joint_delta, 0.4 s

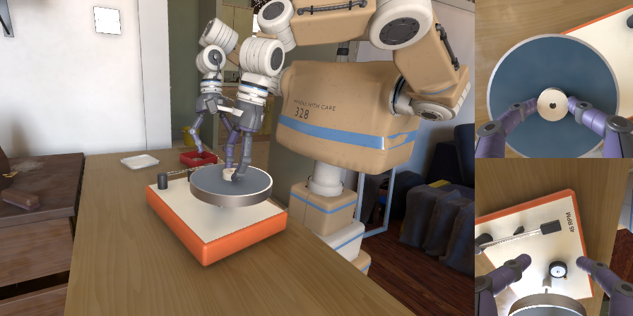R joints 122 14 -106 90 -67 26 8, 435 -88 148, 7 21 -98, -96 29 0, 55, tips 0 -36 146, 0 35 147. L joints 125 2 -115 75 -68 27 -122, 496 93 153, 20 -6 -98, -29 -96 0, 28, tips 0 22 145, 0 -23 145. Torso joints 399. Base. Camera 794 511 356, -57 -76 -32, -81 58 5

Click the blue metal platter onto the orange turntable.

R508539499529490504486501t500500500i500501500 L468434505460511485534485t500473487i500540478 B500500500
